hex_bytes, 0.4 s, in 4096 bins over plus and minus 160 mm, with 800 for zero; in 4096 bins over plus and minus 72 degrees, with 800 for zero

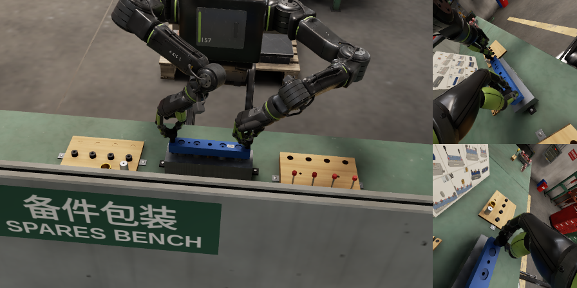R -93 934 1056, -1 100 1, -99 -1 10, 5, tips 0 39 121, 25 61 126, 6 57 125, -10 43 56, -22 42 51. L 127 935 1029, -1 100 -1, 98 1 -21, 2, tips 39 -40 121, 26 -64 127, 5 -51 123, -10 -43 56, -22 -42 51. Base. Camera 1869, 3 68 73, 100 -4 0

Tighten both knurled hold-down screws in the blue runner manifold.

8088008017FA80289EFF280080D7FA7F97F07FA8008008008008008008008008007FF80080A7FB80589EFFF8057F07F7800800800800800800800800800800800800800800800
